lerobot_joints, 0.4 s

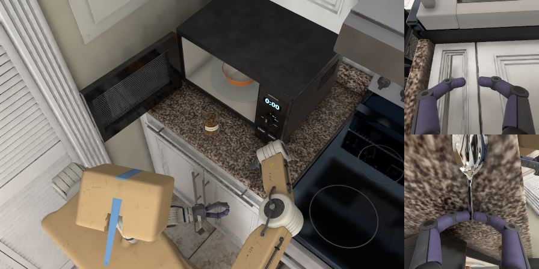R joints 107 -2 -118 53 -51 26 11, 557 -37 916, 21 30 -93, -82 57 0, 3, tips 0 -11 130, 0 9 130. L joints 4 8 -48 70 9 23 10, 412 -9 735, 77 -64 0, 0 0 -100, 20, tips 0 19 130, 0 -18 130. Torso joints 448. Camera -85 -377 2183, 39 39 -83, 66 -75 -4
{"right_j1.pos": 106.8, "right_j2.pos": -2.1, "right_j3.pos": -117.7, "right_j4.pos": 53.0, "right_j5.pos": -51.5, "right_j6.pos": 26.2, "right_j7.pos": 11.0, "right_grip.pos": 3, "right_thumb_x.pos": 0.0, "right_thumb_y.pos": -11.2, "right_thumb_z.pos": 130.0, "right_index_x.pos": 0.0, "right_index_y.pos": 8.8, "right_index_z.pos": 130.2, "left_j1.pos": 3.8, "left_j2.pos": 7.7, "left_j3.pos": -48.3, "left_j4.pos": 70.3, "left_j5.pos": 9.2, "left_j6.pos": 23.2, "left_j7.pos": 10.1, "left_grip.pos": 16, "left_thumb_x.pos": 0.0, "left_thumb_y.pos": 18.9, "left_thumb_z.pos": 130.0, "left_index_x.pos": 0.0, "left_index_y.pos": -17.8, "left_index_z.pos": 130.2, "t1.pos": 447.6}

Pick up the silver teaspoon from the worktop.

{"right_j1.pos": 107.9, "right_j2.pos": -2.9, "right_j3.pos": -120.5, "right_j4.pos": 54.3, "right_j5.pos": -47.8, "right_j6.pos": 34.0, "right_j7.pos": -2.0, "right_grip.pos": 0, "right_thumb_x.pos": 0.0, "right_thumb_y.pos": -9.1, "right_thumb_z.pos": 128.7, "right_index_x.pos": 0.0, "right_index_y.pos": 5.8, "right_index_z.pos": 128.5, "left_j1.pos": 3.8, "left_j2.pos": 7.7, "left_j3.pos": -48.3, "left_j4.pos": 70.3, "left_j5.pos": 9.2, "left_j6.pos": 23.2, "left_j7.pos": 10.1, "left_grip.pos": 16, "left_thumb_x.pos": 0.0, "left_thumb_y.pos": 18.9, "left_thumb_z.pos": 130.1, "left_index_x.pos": 0.0, "left_index_y.pos": -17.4, "left_index_z.pos": 130.5, "t1.pos": 447.6}
